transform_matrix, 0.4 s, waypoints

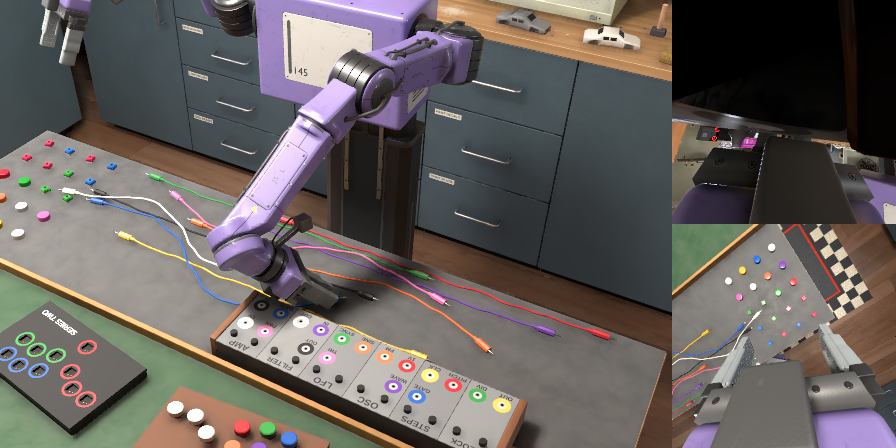R 351 -484 262, 39 -18 -90, -43 -90 0, 94. L 507 206 21, -49 50 -71, -70 -71 -1, 20. Base. Camera 1393 691 972, -70 -37 -62, -46 89 0
right matrix: 0.812 -0.433 0.391 0.351 -0.392 -0.901 -0.184 -0.484 0.432 -0.004 -0.902 0.262; gripper: 0.094
left matrix: 0.513 -0.704 -0.492 0.507 -0.495 -0.710 0.500 0.206 -0.702 -0.013 -0.713 0.021; gripper: 0.020
base: 0.000 0.000 0.000

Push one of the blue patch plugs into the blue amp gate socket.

right matrix: 0.813 -0.433 0.389 0.353 -0.391 -0.901 -0.185 -0.482 0.431 -0.002 -0.902 0.262
left matrix: 0.497 -0.705 -0.506 0.505 -0.495 -0.709 0.502 0.207 -0.713 0.001 -0.701 0.013; gripper: 0.000
